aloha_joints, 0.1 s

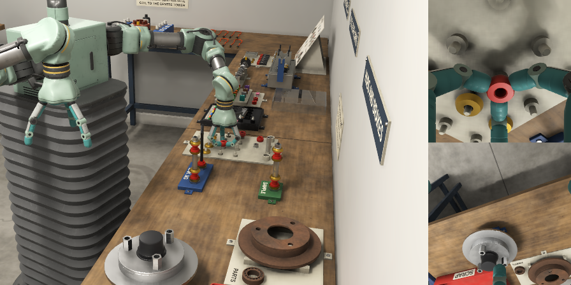R joints 110 70 -84 116 -126 138 120, 383 -368 284, 0 0 -100, 55 84 0, 142, tips 0 -82 147, 71 41 147, -71 41 147. L joints 85 56 -105 103 -122 84 27, 469 327 11, 0 0 -100, 100 5 0, 19, tips 0 18 131, 15 -9 130, -14 -9 130. Torso joints 405. Base. Camera 1246 -1190 776, -43 81 -40, 87 49 3
[1.475, 0.977, -1.835, 1.791, -2.134, 1.473, 0.470, 0.13, 0.000, 0.018, 0.131, 0.015, -0.009, 0.130, -0.014, -0.009, 0.130, 1.915, 1.213, -1.473, 2.025, -2.194, 2.413, 2.093, 1.00, 0.000, -0.082, 0.147, 0.071, 0.041, 0.147, -0.071, 0.041, 0.147, 0.405, 0.000, 0.000, 0.000]

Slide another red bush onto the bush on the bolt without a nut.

[1.483, 0.980, -1.835, 1.796, -2.132, 1.480, 0.467, 0.03, 0.000, 0.006, 0.123, 0.000, 0.001, 0.119, 0.001, 0.000, 0.120, 1.915, 1.213, -1.473, 2.025, -2.194, 2.413, 2.093, 1.00, 0.000, -0.082, 0.147, 0.071, 0.041, 0.147, -0.071, 0.041, 0.147, 0.405, 0.000, 0.000, 0.000]
